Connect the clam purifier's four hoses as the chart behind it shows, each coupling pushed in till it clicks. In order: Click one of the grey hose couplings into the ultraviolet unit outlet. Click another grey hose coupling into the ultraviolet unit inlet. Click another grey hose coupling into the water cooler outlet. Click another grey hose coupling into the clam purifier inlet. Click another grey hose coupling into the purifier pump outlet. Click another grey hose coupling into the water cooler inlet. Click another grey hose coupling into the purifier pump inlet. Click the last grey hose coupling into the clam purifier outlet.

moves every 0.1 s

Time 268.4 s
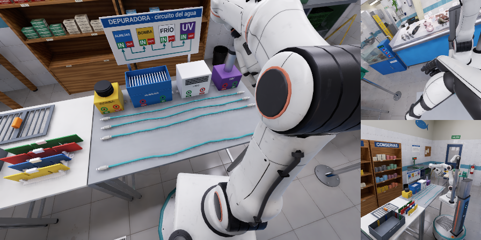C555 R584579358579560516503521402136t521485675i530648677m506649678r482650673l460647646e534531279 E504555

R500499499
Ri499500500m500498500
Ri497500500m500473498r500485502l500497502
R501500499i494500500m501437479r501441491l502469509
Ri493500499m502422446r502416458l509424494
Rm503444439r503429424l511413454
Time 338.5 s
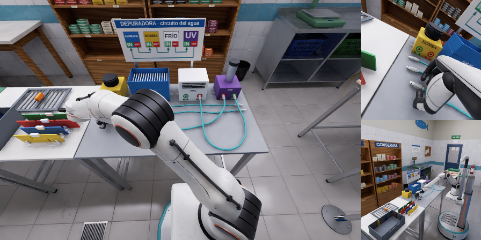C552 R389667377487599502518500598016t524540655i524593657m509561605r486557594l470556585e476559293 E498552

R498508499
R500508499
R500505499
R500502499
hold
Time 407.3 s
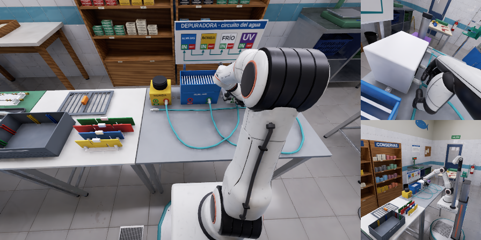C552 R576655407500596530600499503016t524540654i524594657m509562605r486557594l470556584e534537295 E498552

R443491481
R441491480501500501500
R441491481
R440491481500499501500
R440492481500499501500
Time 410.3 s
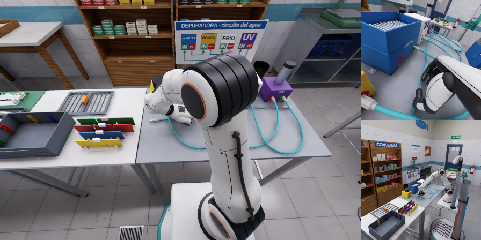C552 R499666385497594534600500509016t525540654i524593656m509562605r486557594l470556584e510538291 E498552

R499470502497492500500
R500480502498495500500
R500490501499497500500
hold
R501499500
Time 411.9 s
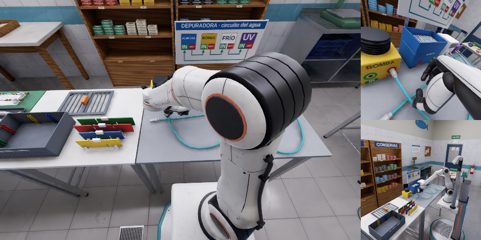C552 R487655384490597520580496560016t525540654i524593656m509562605r486557594l470556584e518533280 E498552

R482495499498477497500
R482496499498477497500
R482496498497476498500
R482495498497476498500
R483495499497476497500
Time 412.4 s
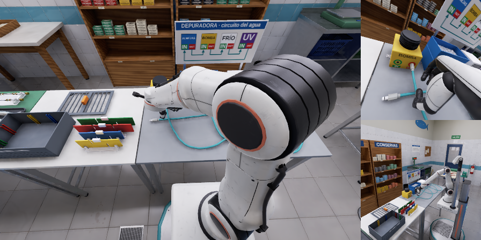C552 R476653383491599509541495591016t525540654i524593656m509562605r486557594l470556584e520532276 E498552

R483496499497477497500
R483497499497477498500
R484500499498480499500
R488505499498484499500
R492510499499489499500
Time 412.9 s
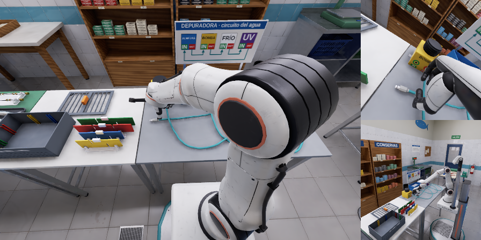C552 R467654382495600501502499600016t525540654i524593656m509562605r486557594l470556584e521532277 E498552

R496512500499493500500
R499511499
R501507500
R501504499
hold
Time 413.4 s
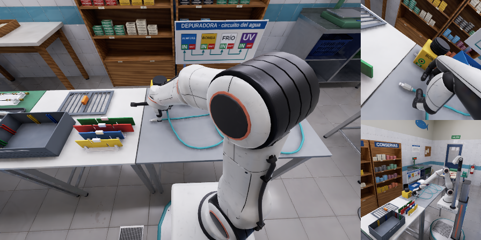C552 R465659382495600500496500600016t525540654i524593656m509562605r486557594l470556584e519533280 E498552

hold
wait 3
R502499500
hold
hold
hold
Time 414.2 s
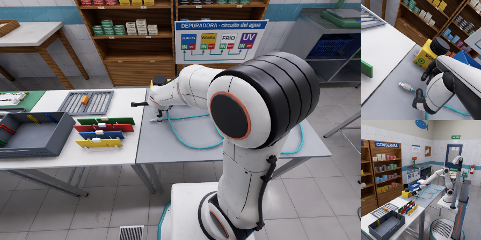C552 R466659382495600500496500600016t525540654i524593656m509562605r486557594l470556584e519533280 E498552

R499501499500499500500
R496504498500498500500
R492509496500497500500
R489512495500496500500
R488514495500495500500
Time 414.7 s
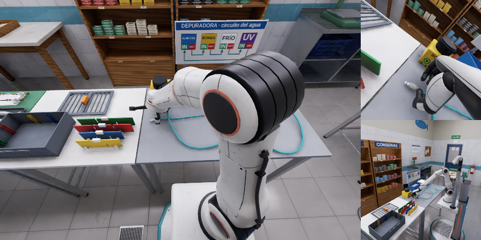C552 R461664381496600499491500600016t525540654i524593656m509562605r486557594l470556584e517534282 E498552

R489513495501495501500
R492511496501497501500
R497510497500499500500
R499508499
R500507500
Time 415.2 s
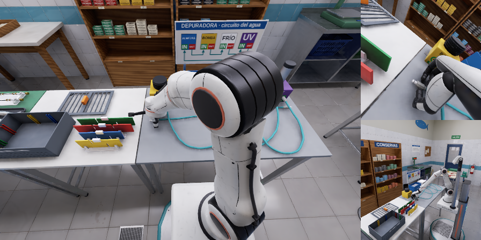C552 R458670380496600499487500599016t525540654i524593656m509562605r486557594l470556584e513535286 E498552

R501505500
R501502500
R502500499
hold
Ri500500501
hold
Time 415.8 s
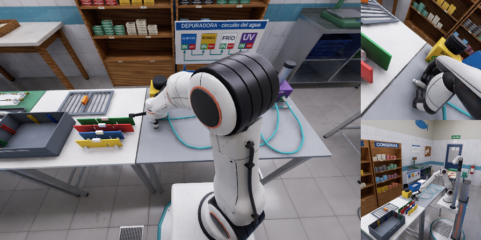C552 R458671380495600499487500599016t525540654i524593656m509562605r486557594l470556584e513536287 E498552

Rt500502501i500498501
Rt500505500i501495500
hold
Ri501495500
Rt500502500i500495500
hold
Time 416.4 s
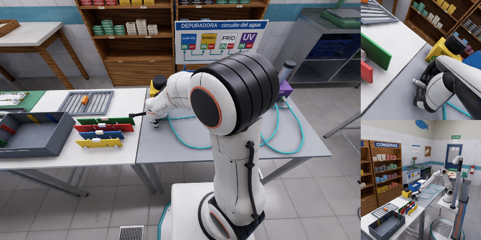C552 R458671380495600499487500599008t525545654i526587656m509562605r486557594l470556584e513536287 E498552

Rt500502500i500495500
Rt500503500i501495500
Rt500500499i500499499
Rt501504498i501496498m500500497r500500497l500500498
Rt501508496i501493496m500499495r500500496l501500496
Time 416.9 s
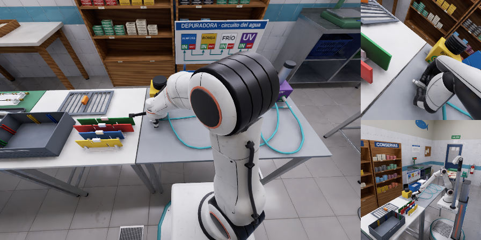C552 R458671380495600499487500599006t525546654i526583656m509562605r486557594l470556584e513536287 E498552

Rt501509496i501492496r500500496l501501496
Rt501510496i502491496m500500495r500500496l501501496
Rt501510497i502491496m500500495r500500496l501501496
Rr500500496
Rm500500496r499501496l500501497
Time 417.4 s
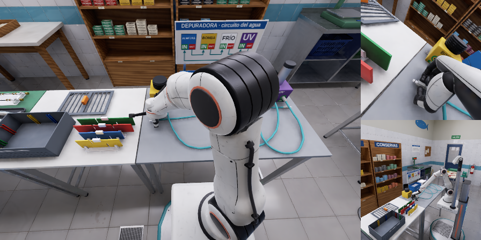C552 R458672380495600499487500599003t525548654i526582656m509562597r486557587l470557578e513536287 E498552

Rm500500496r499501496l500501497
Rt501511496i501489495m500500496r499501496l500501497
R501498500t501513495i502487494m500501496r500501497l500501497
R500495499t501514494i502487493m500501497r500502498
R500491499500500501500i503486493m500502498r500502498l500501498
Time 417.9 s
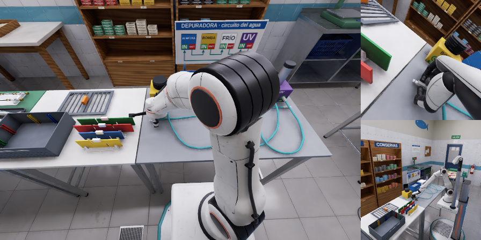C552 R458671380495600499487500599003t524548654i526582656m509563591r486559581l469559573e513536286 E498552

R500487498500500502500t502514494m500501498
R499482496500501504500m500501499r499502499
R496477494499503506500
R494470492499504508500
R492465489499504510500
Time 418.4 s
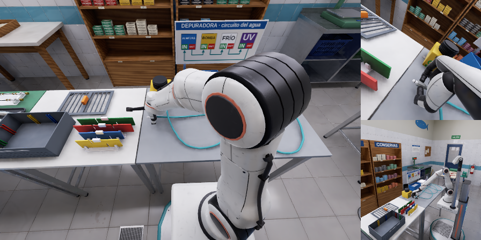C552 R455660377486599499491499600003t524548654i527582656m509564589r485561580l469559572e518533279 E498552

R491460487499505512500
R489456486500506514500
R488451485500507515500
R488448485500507515500
R488444486501507515500
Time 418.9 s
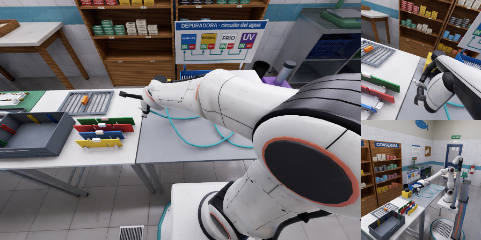C552 R448634371461592504504497600003t524548654i527582656m509564589r485561580l469559572e530529262 E498552

R489443486501507514500
R489440486501507514500
R489438487501507514500
R489437487502507513500
R489438487502506513500
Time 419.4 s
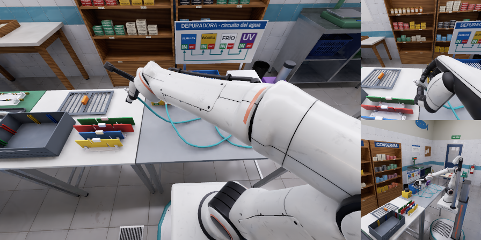C552 R441601364439578514519497598003t524548654i527582656m509564589r485561580l469559572e543531246 E498552

R489436488502506514500
R490437488502507514500
R492438488502506513500
R494436489503505513500
R497437491503505512500t504514494
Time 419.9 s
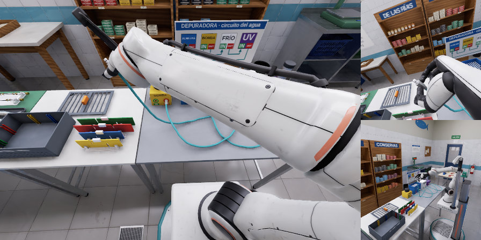C552 R436566358424560526531498595003t524548654i527582656m509564589r485561580l469559572e553534240 E498552

R500437492504505512500
R503436492504504512500
R506437493505503512500
R508436494505503512500
R509438494505503511500
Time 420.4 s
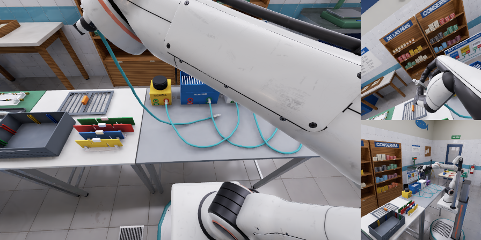C552 R437530354416539536539499592003t525548654i527582656m509564589r485561580l469559572e559536238 E498552

R509438494505503511500
R509438495505503511500
R509437495506504511500
R509438494506504511500
R509437494506503511500
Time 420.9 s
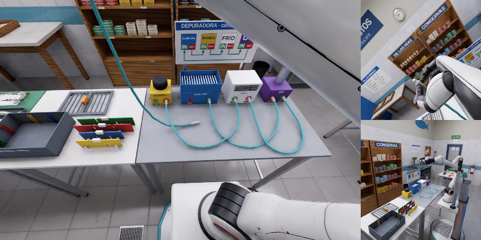C552 R442495351413518545546498589003t525548654i527582656m509564589r485561580l469559572e559535240 E498552

R510437495505503511500
R512441496505504511500
R516445497505505510500
R523451498505506509500
R531458499505507507500
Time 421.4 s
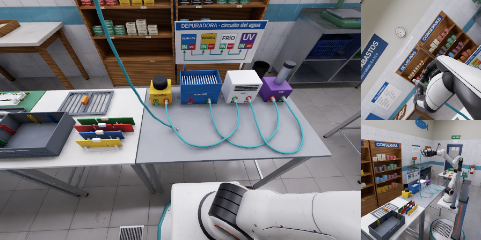C552 R450463350415499553553499585003t525548654i527582656m509564589r485561580l469559572e555533245 E498552

R540465502504509506500
R547472504503511505500
R553479505503513503500
R558486507502514502500
R562488508501515502500
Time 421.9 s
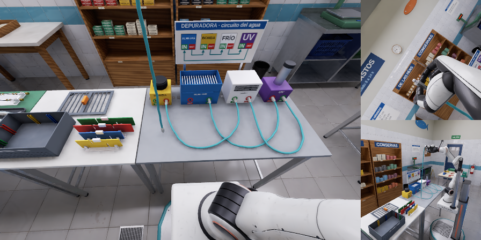C552 R477449352428490569569499572003t525548654i527582656m509564589r485561580l469559572e556534240 E498552

R563489509501516501500
R563490509501516501500
R563491509500515501500
R562491509500515501500
R561492508500516501500
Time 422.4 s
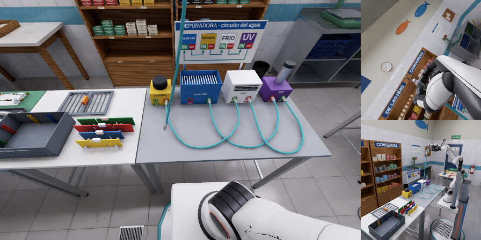C552 R511443357448487584585499552003t526548654i527582656m509564589r485561580l469559572e550536230 E498552

R559494507500515501500
R557495506501514501500
R557496505501514500500
R556498504500514500500
R555499503500513501500
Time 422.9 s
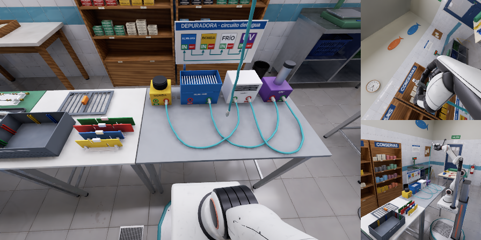C552 R542440359469485594595499531003t525548654i527582656m509564589r485561580l469559572e534535226 E498552

R555501502500512501500
R556502501501513501500
R558502500501513501500
R560502500501513501500
R560502500501513501500
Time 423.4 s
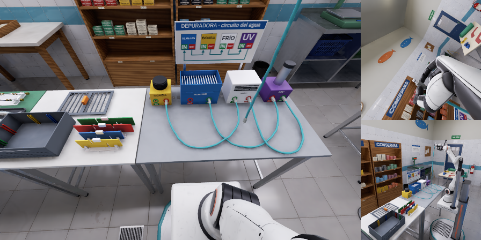C552 R573440360489484598599499511003t525548654i527582656m509564589r485561580l469559572e521534232 E498552

R560502499501513501500
R560502499501513500500
R561503499501514500500
R560503499501513501500
R559502499501513501500
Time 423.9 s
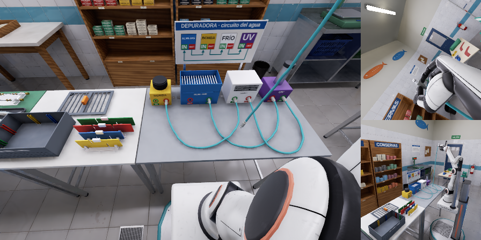C552 R602441359508483598600499491003t526548654i527582656m509564589r485561580l469559572e521531245 E498552

R558502499501513501500
R554502499502512500500
R549502499502511500500
R541502499502510500500
R533501499501508500500
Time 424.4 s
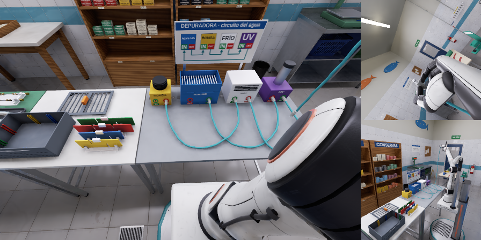C552 R633441358529481594596499471003t526548654i527582656m509564589r485561580l469559572e529529256 E498552

R525500499501506500500
R516500499501504501500
R508501500501503501500
R502500499
R500500500
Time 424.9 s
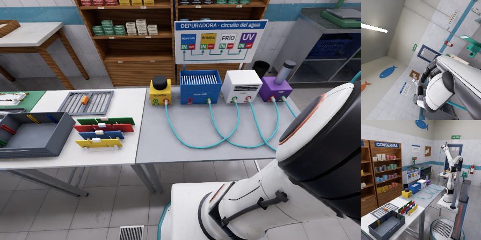C552 R641442358535481592594500465003t525548654i527582656m509564589r485561580l469559572e533529260 E498552

hold
hold
hold
hold
R499500499
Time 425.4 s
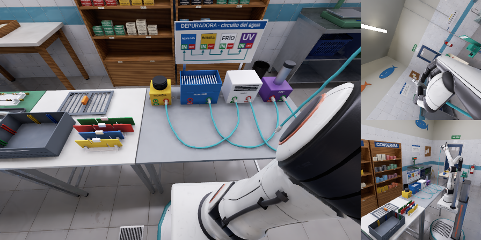C552 R641442358535481592593500464003t526548654i527582656m509564589r485561580l469559572e533529260 E498552

R498500499
hold
R499499500
hold
hold
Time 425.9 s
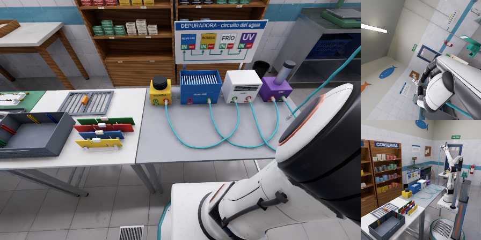C552 R641442358535481592593500464003t526548654i527582656m509564589r485561580l469559572e533529260 E498552

hold
hold
R498501499499500500500
R496504500498500500500t503513495
R492509500495501502500
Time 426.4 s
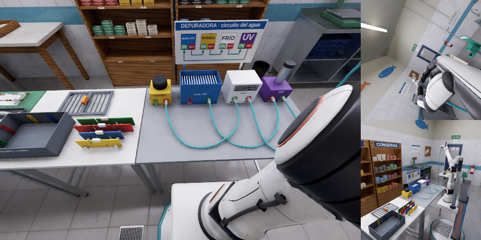C552 R640443358535482592593500464003t526548654i527582656m509564589r485561580l469559572e532529259 E498552

R488514500493502503500
R484519501491502504500t503512496i502488494
R480524502489502504500
R474528503487501504500i501488494
R468532504486501505500
